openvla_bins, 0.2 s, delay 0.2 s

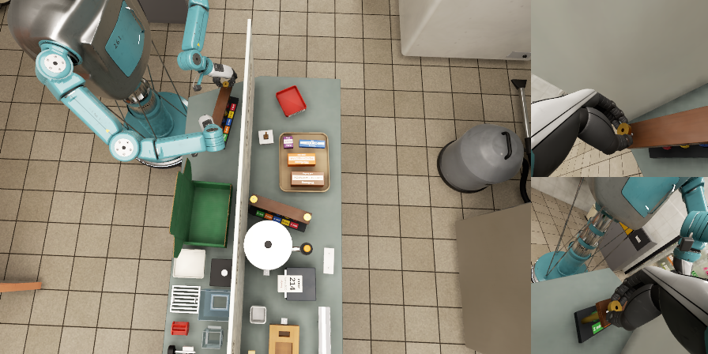R -215 -176 1439, 6 19 98, -38 -90 20, 18, tips 15 29 125, 23 61 125, 6 64 125. L -161 -376 1490, 0 24 97, -97 24 -6, 18, tips 15 -29 124, 23 -62 125, 6 -63 125. Base. Camera 1504, 0 -25 -97

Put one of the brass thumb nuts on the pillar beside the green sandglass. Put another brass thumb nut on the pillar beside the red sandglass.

128 129 131 128 128 128 8 128 128 128 128 128 128 128 128 128 128 129 131 128 128 128 9 128 128 128 128 128 128 128 128 128 128 128 128
